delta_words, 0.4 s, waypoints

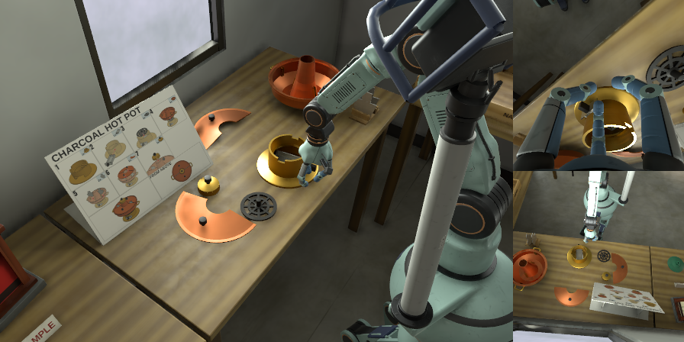R 168 968 926, 0 100 1, -97 0 24, 32, tips 0 -12 147, 26 16 147, -25 15 147. Base. Camera 1888, 0 71 70, 100 0 0

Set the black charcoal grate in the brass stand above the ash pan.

R left 160 down 7 near 45 ccw 15 close 8t500492500i491494500m508495500
